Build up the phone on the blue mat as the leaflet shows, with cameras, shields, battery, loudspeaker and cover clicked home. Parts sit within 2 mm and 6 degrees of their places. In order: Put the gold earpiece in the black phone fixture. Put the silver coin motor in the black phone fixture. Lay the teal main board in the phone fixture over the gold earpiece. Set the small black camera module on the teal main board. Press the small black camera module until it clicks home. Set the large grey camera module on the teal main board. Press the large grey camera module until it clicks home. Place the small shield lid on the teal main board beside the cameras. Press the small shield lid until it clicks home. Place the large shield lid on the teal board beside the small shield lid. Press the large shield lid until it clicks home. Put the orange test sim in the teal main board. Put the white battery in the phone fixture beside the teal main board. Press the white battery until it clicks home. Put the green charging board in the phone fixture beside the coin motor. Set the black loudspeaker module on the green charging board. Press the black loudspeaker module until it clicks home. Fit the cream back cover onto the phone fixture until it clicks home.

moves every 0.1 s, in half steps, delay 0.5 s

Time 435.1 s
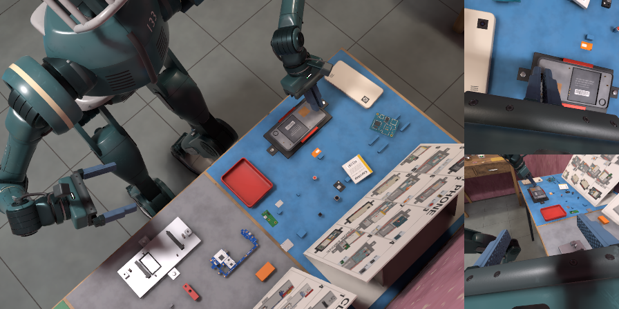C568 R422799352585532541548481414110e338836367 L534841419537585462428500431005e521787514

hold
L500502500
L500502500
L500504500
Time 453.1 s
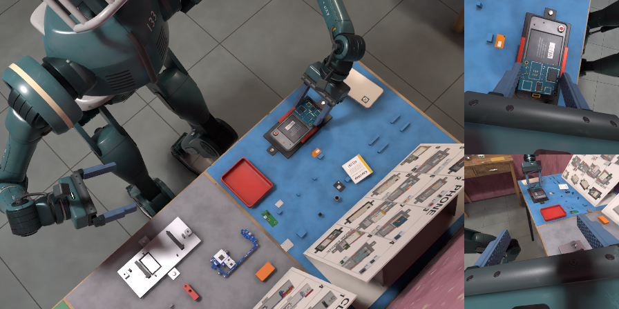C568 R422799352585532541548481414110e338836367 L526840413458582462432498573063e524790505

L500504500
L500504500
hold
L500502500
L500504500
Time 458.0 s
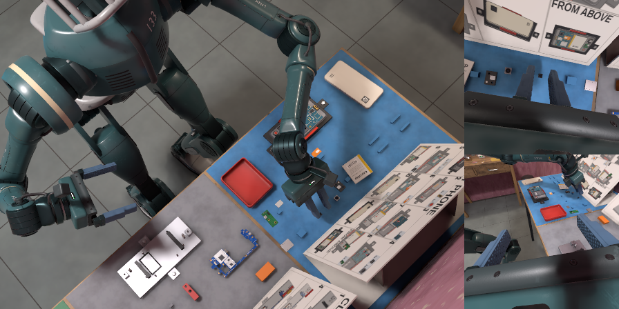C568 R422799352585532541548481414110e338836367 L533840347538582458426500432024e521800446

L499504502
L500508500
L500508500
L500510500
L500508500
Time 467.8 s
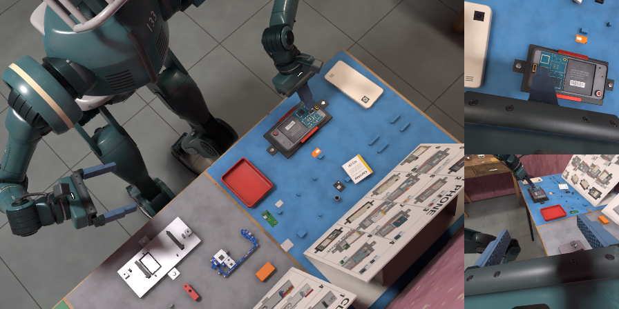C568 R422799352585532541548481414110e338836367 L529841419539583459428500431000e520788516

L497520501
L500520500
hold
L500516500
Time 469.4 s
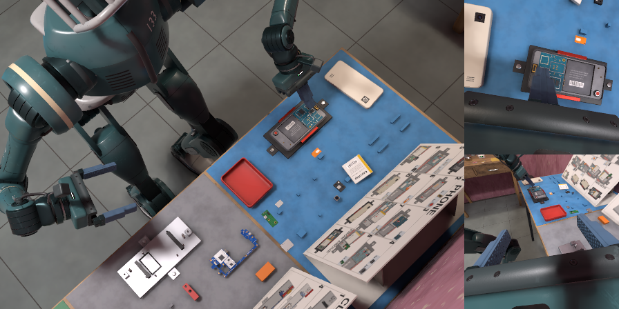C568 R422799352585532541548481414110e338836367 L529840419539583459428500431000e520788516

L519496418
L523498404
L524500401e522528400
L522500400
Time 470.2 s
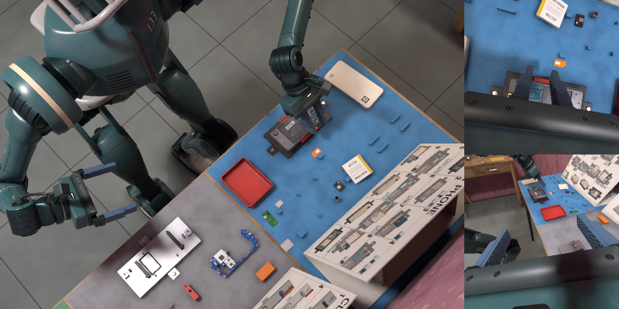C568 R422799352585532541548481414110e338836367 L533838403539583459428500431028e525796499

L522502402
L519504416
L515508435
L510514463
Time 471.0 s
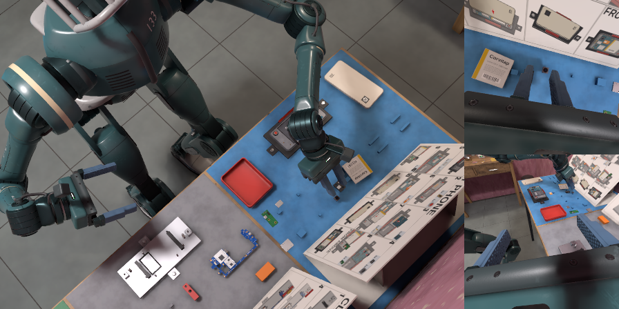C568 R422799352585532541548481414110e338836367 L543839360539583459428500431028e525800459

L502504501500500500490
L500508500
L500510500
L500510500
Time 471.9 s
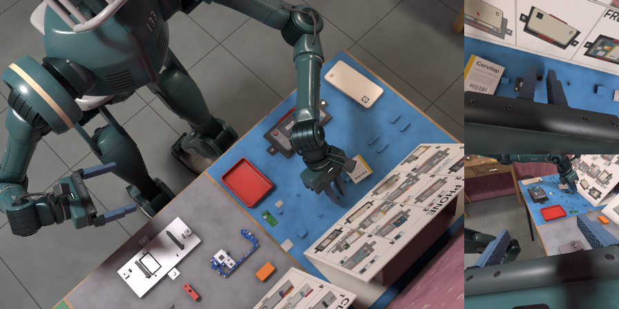C568 R422799352585532541548481414110e338836367 L544843357539582459428500431018e523802455

hold
hold
hold
L499500502500500500492
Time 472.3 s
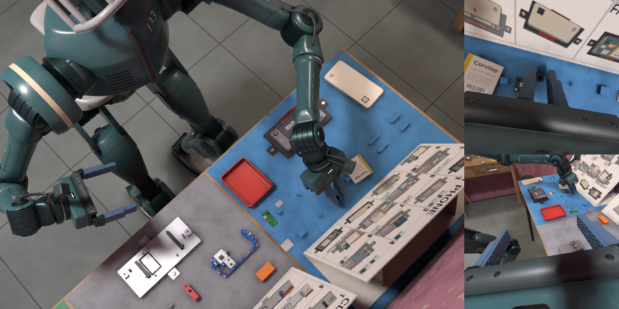C568 R422799352585532541548481414110e338836367 L544845357539582459428500431018e523803455

hold
L500502500
L500502500500500500497
hold
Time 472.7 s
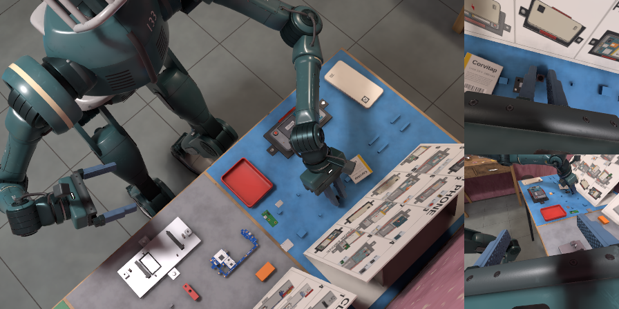C568 R422799352585532541548481414110e338836367 L544846357539582459428500431018e523803455

L500500500
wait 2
L500484500
L500468506
L495462534
L489466564
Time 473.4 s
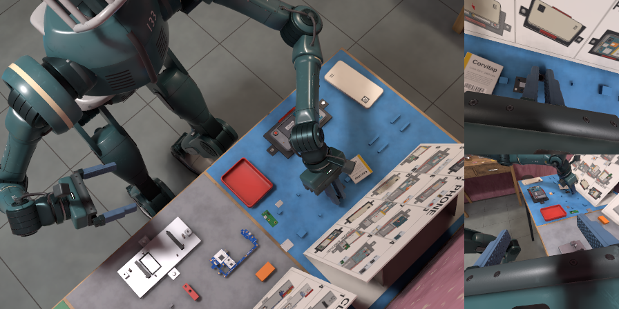C568 R422799352585532541548481414110e338836367 L544846357539582459428500431011e523803455

L487480584
L485494592
L485502596e510488596
L485502598e504486596
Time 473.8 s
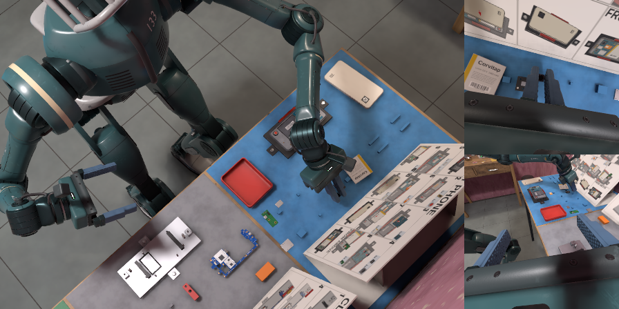C568 R422799352585532541548482414110e338836367 L544842358539582459428500431011e523802455

L483502597e498486596
L483502596
L485502596
L484502594
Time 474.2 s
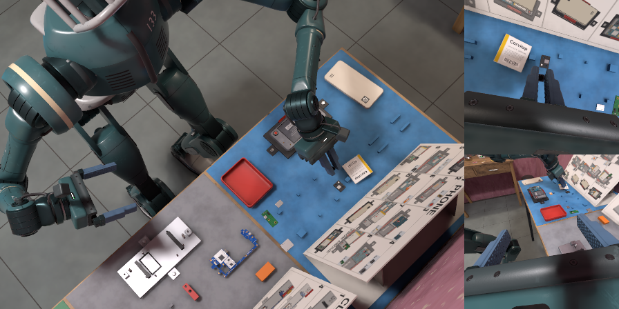C568 R422799352585532541548481414110e338836367 L541838376539582459428500431011e527801471

L486504580
L489506559
L494512536
L499514516
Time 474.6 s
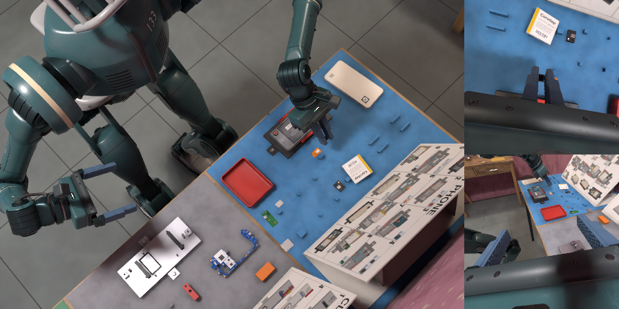C568 R422799352585532541548482414110e338836367 L538838396539582459428500431011e527797491

L499510504
L499504502
hold
hold
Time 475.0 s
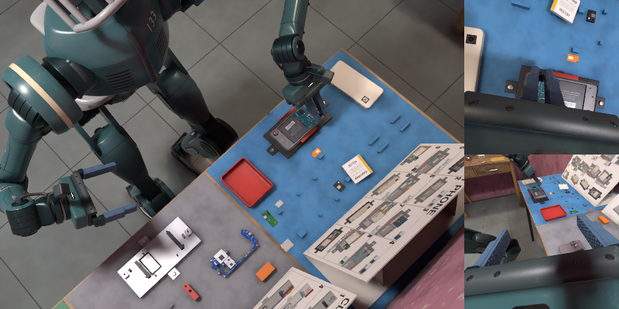C568 R422799352585532541548481414110e338836367 L535839412539582459428500431011e523792508

hold
L500502500
L500506500
L500508500
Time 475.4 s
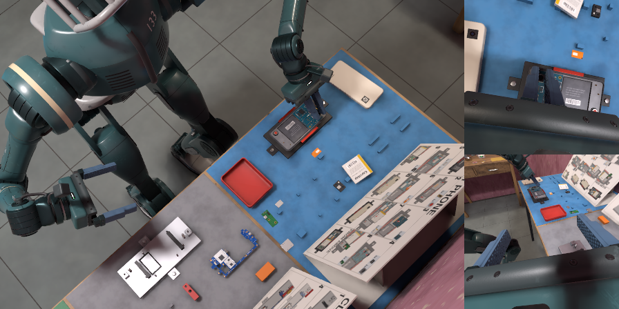C568 R422799352585532541548481414110e338836367 L535841413539582459428500431011e522792510

hold
L500504500
L500504500
L500504500
hold
L500502500
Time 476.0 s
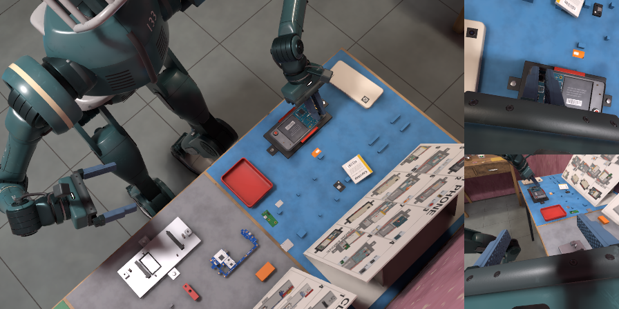C568 R422799352585532541548481414110e338836367 L535842413539582459428500431011e522792510

L500504500
hold
L500500500
hold
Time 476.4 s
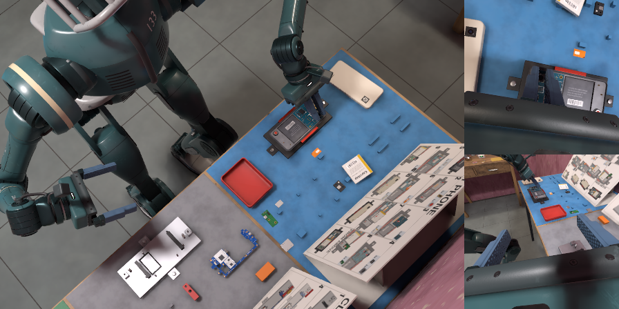C568 R422799352585532541548481414110e338836367 L535843413539582459428500431011e522792510

hold
hold
hold
hold
L500500500500500500504
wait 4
L500496500
L500494500
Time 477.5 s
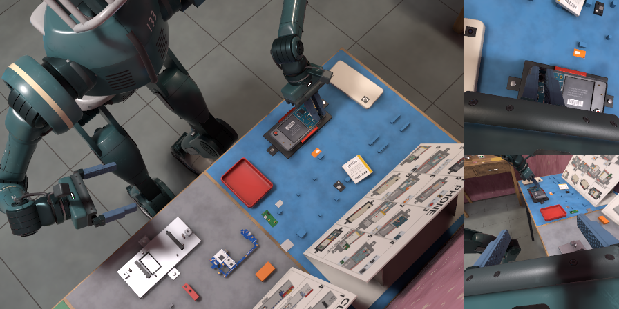C568 R422799352585532541548481414110e338836367 L535843413539582459428500431015e522792510

L500492500
L500492500
L500494500
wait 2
L500500500500500500485
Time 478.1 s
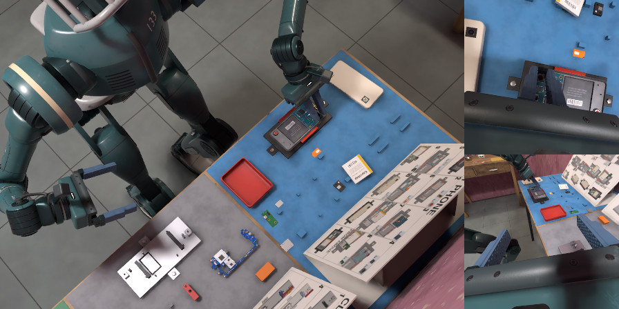C568 R422799352585532541548481414110e338836367 L535842413539582459428500431015e522792510

hold
hold
hold
hold
L500504500
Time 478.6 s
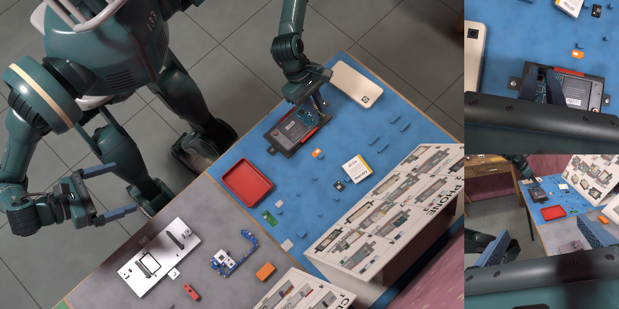C568 R422799352585532541548481414110e338836367 L535841413539582459428500431015e522792510

L501508498
L501510498
L500510500
L499514502
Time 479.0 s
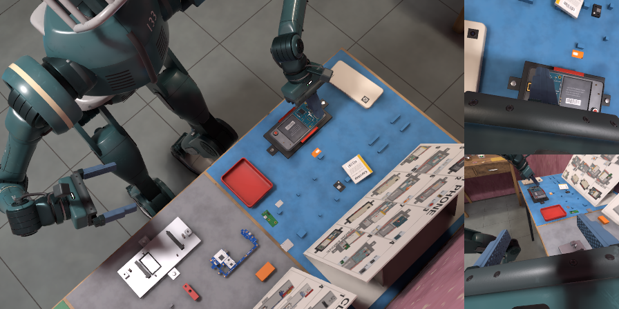C568 R422799352585532541548481414110e338836367 L535841413539582459428500431000e522792510

L499516502
L499520502
L500520500
hold
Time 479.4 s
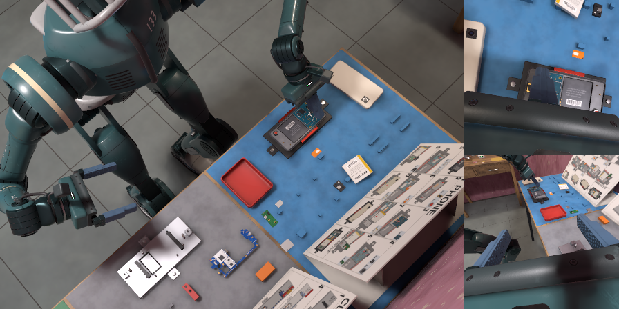C568 R422799352585532541548481414110e338836367 L535842413539582459428500431000e522792510

hold
L499512502
L499504502
L500498500
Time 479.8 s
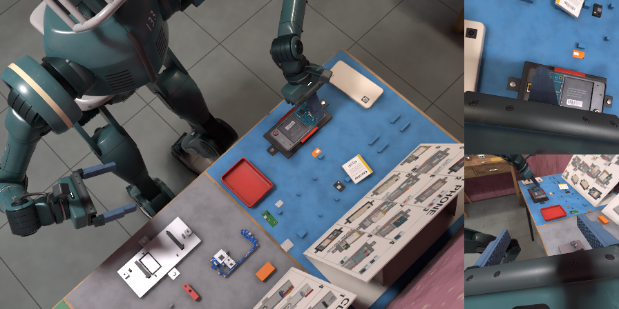C568 R422799352585532541548481414110e338836367 L535842413540582458428500431000e522792510

L500492500
L500486500
L500488500
hold
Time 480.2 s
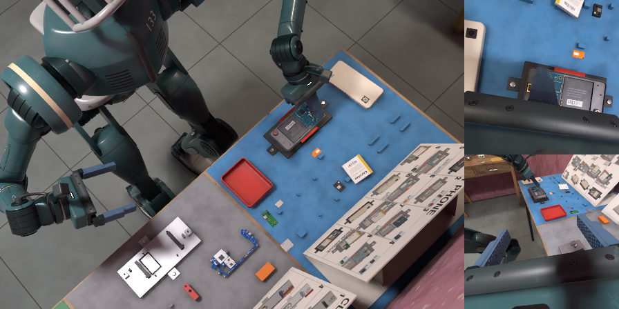C568 R422799352586532541548481414110e338836367 L535842413540581458428500431000e522792510

hold
L494494487500500500534
L486488472
L476490446
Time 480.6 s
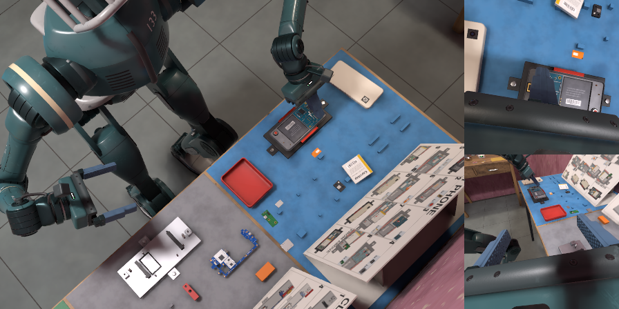C568 R422799352585532541548482414110e338836367 L535841413539582459428500431000e522792510

L467496422
L459500408
L455502405e512534388
L455502405
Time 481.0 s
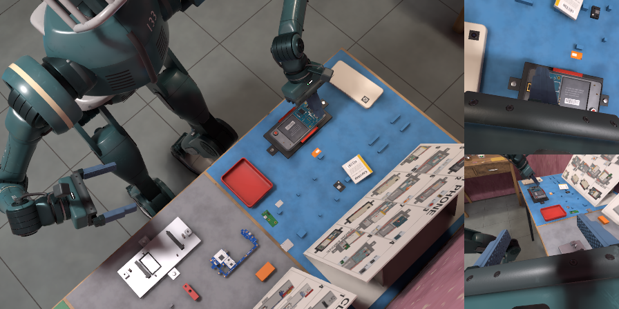C568 R422799352585532541548481414110e338836367 L534839412539582459428500431000e522792509

L455500405
L455502405
L457502406
L457502406
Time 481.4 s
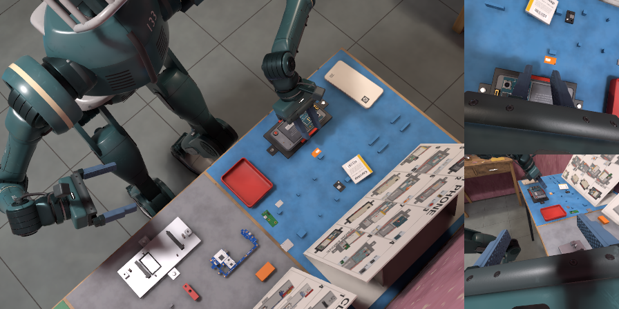C568 R422799352585532541548481414110e338836367 L528838397539582459428500431034e526800492

L459504408
L464512423
L474520445
L486526472
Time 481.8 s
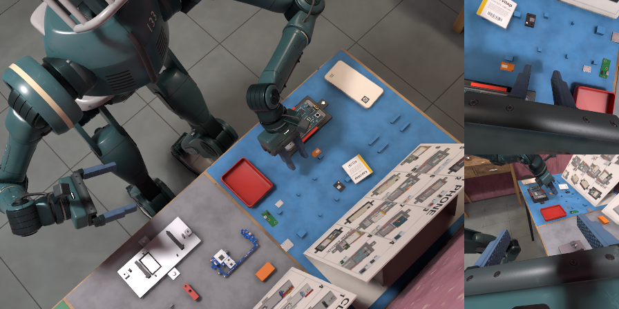C568 R422799352585532541548481414110e338836367 L518839377539583459428500431034e525805468

L497524491
L500516500
hold
hold
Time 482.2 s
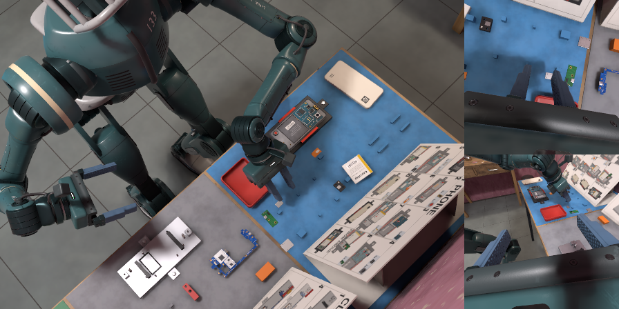C568 R422799352585532541548481414110e338836367 L510840358539583459428500431034e519807449

hold
L500502500500500500490
L500504500
L500508500
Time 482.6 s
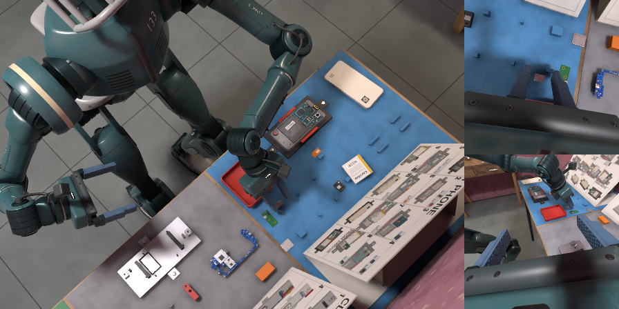C568 R422799352585532541548481414110e338836367 L508845355539582459428500431034e516809446

L500508500
L500508500
L500508500
L500508500
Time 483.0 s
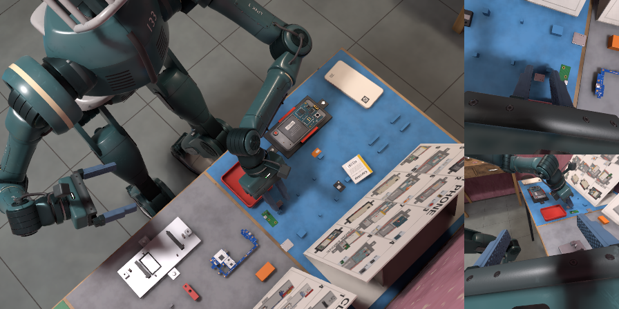C568 R422799352585532541548481414110e338836367 L508845355539582459428500431025e516809446

L500506500
L500506500
hold
L500502500
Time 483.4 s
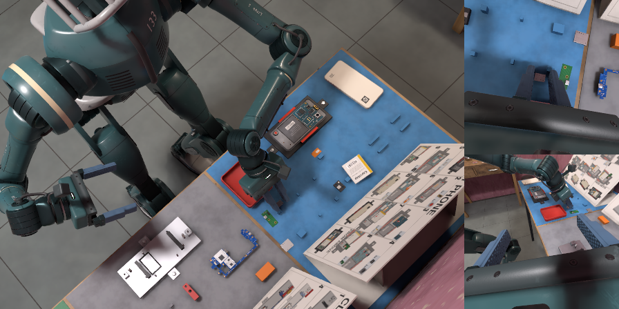C568 R422799352585532541548481414110e338836367 L508846355539582459428500431024e516809446

hold
hold
L500500500500500500492
hold
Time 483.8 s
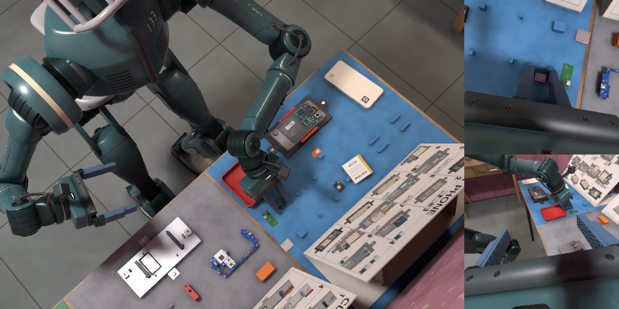C568 R422799352585532541548481414110e338836367 L508848355539582459428500431024e516810446

hold
L500500500500500500497
hold
hold
hold
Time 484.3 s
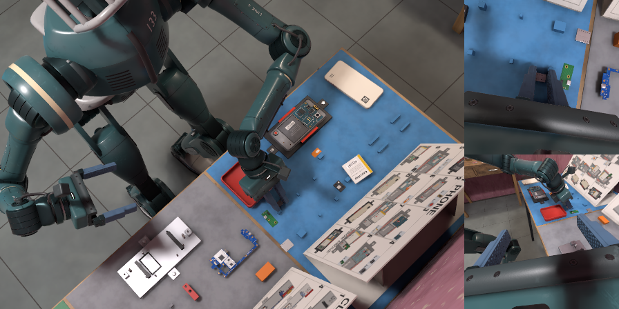C568 R422799352585532541548481414110e338836367 L508848355539582459428500431018e516810446

hold
L500484500
L501468504
L510456527
L520458553
L530470575
L533488587
L533498591e526488593
L534500589e521486597
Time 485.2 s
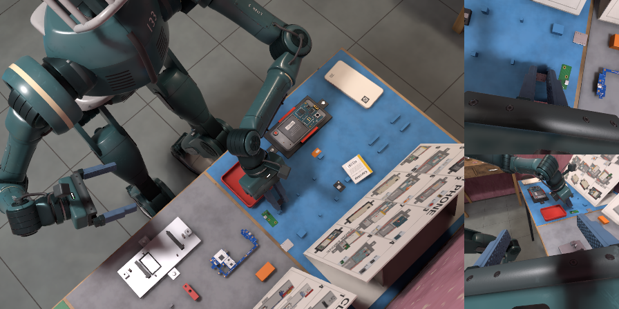C568 R422799352585532541548481414110e338836367 L508845355539582459428500431018e516809446

L534502589e516482600
L535502592
L535500592
L535500592
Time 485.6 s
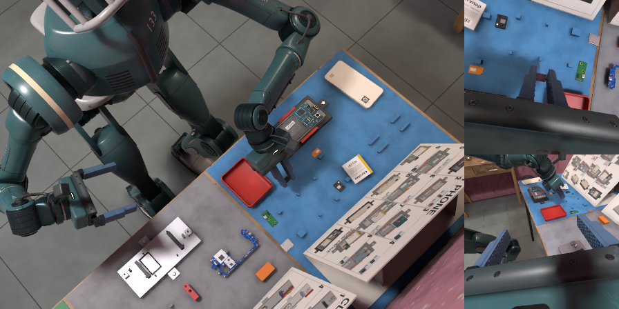C568 R422799352585532541548481414110e338836367 L513838367539582459428500431018e522807460

L533502591
L533502587
L528502575
L521504557
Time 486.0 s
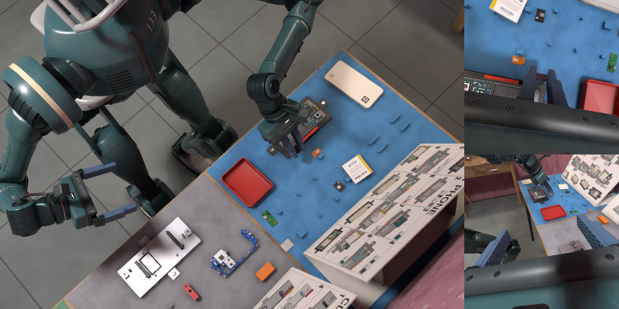C568 R422799352585532541548482414110e338836367 L521838389539582459428500431018e526803481

L514510534
L508516515
L503512505502500501500
hold
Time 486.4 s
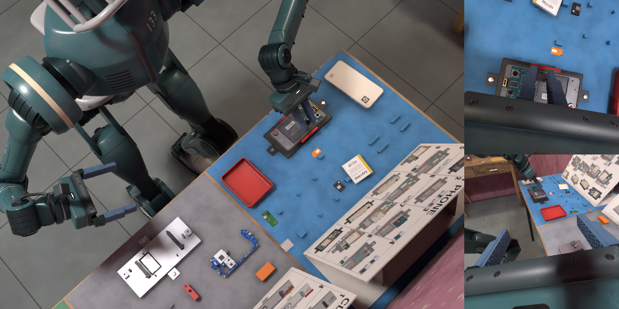C568 R422799352585532541548481414110e338836367 L527838405539582459428500431018e524795503

hold
hold
L500502500
L500504500500498500500
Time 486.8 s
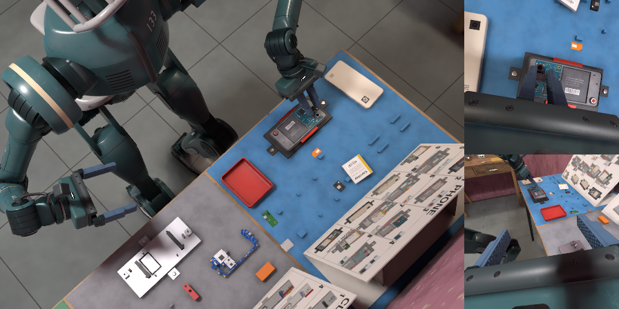C568 R422799352585532541548481414110e338836367 L531840416539582459428500431018e521791513

L499506502
hold
L500504500
hold
L500504500
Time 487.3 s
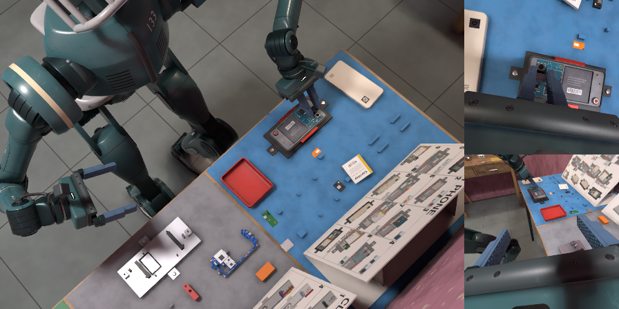C568 R422799352585532541548481414110e338836367 L531841416539583459428500431018e521791513

L500504500
hold
L500500500
hold
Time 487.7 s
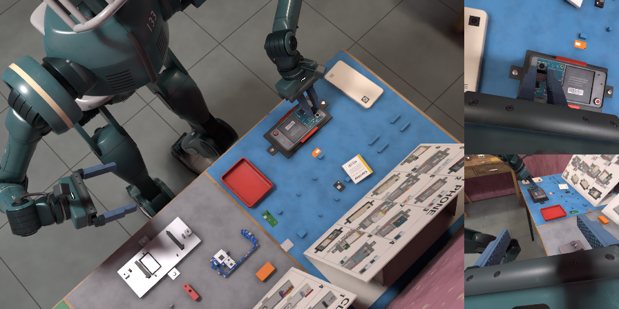C568 R422799352585532541548481414110e338836367 L531842416539583460428500430018e521791513

hold
hold
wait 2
L500500500500500500505
L500500500500500500504
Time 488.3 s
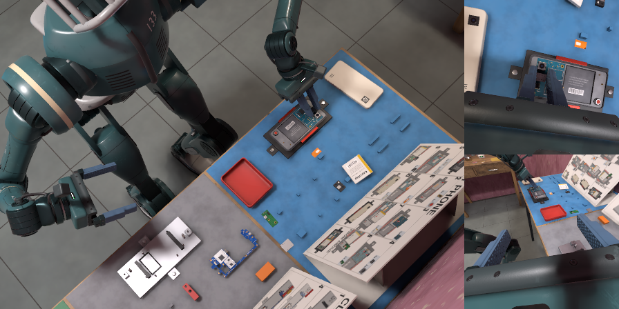C568 R422799352585532541548481414110e338836367 L531842416539583460428500430018e520791513

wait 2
L500498500
L500494500
L500492500
hold
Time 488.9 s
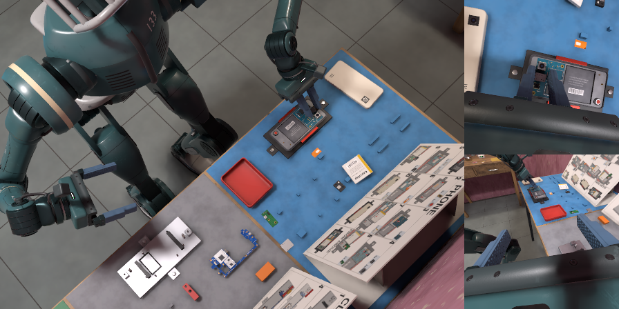C568 R422799352585532541548481414110e338836367 L531842416539583460428500430022e521791513

hold
L500500500500500500478
hold
hold
hold
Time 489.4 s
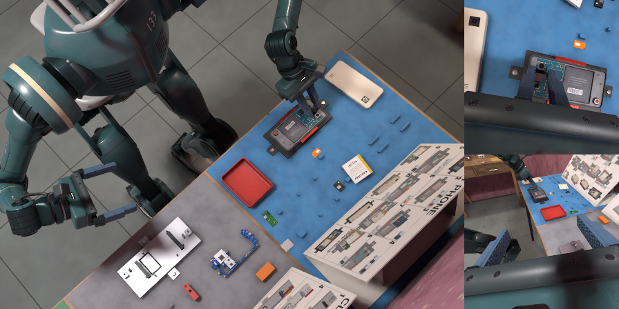C568 R422799352585532541548481414110e338836367 L531841416539583460428500430022e521791513

hold
L502502501
L503504499
L503508499
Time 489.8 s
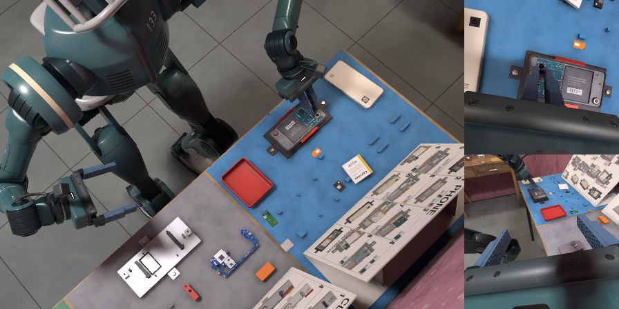C568 R422799352585532541548481414110e338836367 L531841416539583460428500430006e521791513

L500510500
L498510499
L498514499
L497516501
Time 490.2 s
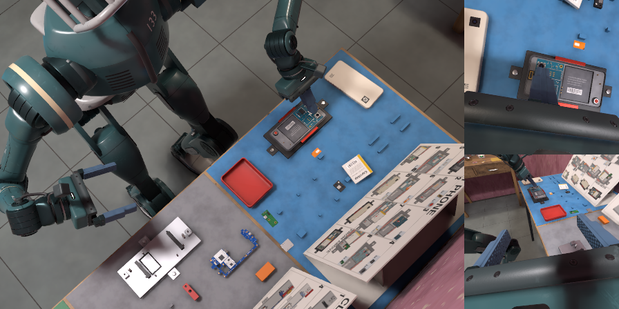C568 R422799352585532541548481414110e338836367 L531841416539583460428500430000e521791513

L499518502
hold
hold
L499514502
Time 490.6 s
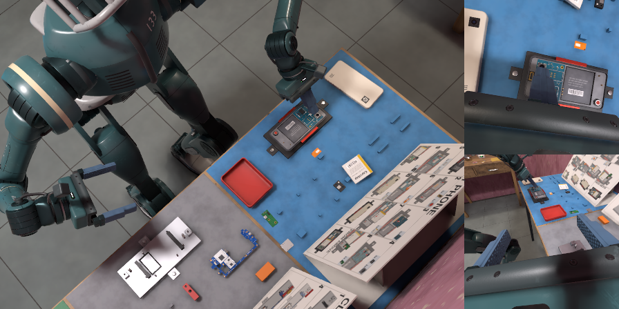C568 R422799352585532541548481414110e338836367 L532842416540582459428500430000e520791513

L499508502
L497500501
L498494499
L500490500
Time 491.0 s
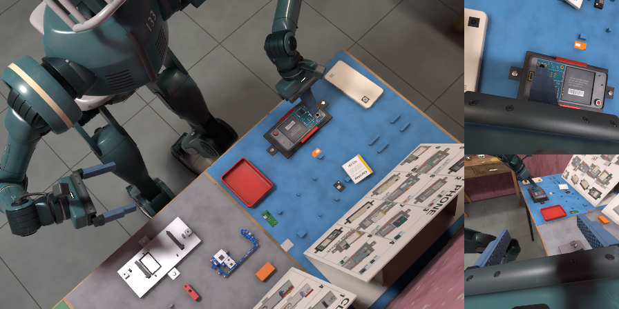C568 R422799352585532541548481414110e338836367 L531842416540582459428500431000e520792513

L500488500
L500490500
hold
hold
L501500498500500500540
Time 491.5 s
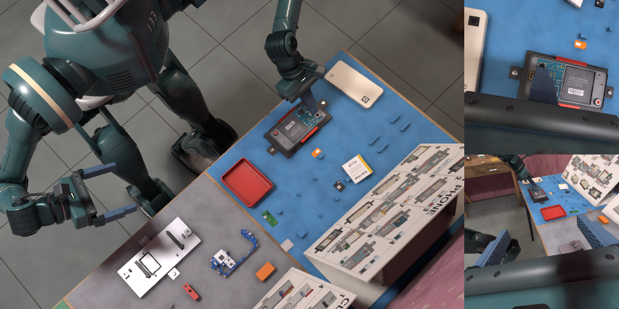C568 R422799352585532541548482414110e338836367 L531842416539583460428500430000e521792512

L496494486500500500540
L492488468500502500540
L485490438500502500533
L481496412
